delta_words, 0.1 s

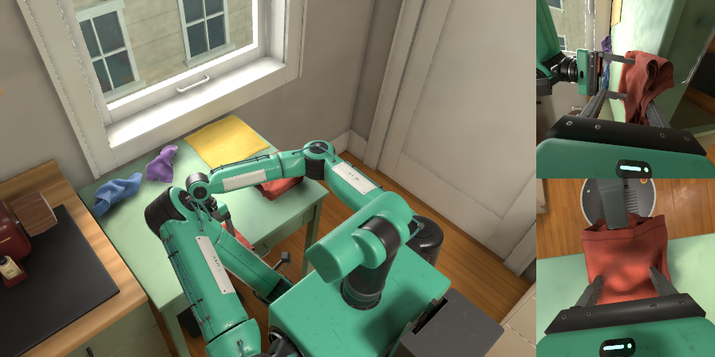R -144 1128 756, 26 91 -31, -75 -1 -66, 85. L -95 1100 689, -62 30 73, 19 95 -24, 70. Base. Camera 1912, 0 74 67, 100 -1 0

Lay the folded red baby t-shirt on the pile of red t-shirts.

R down 2 tipaway 0 open 1 L left 7 down 7 away 8 tipaway 0 B500500500
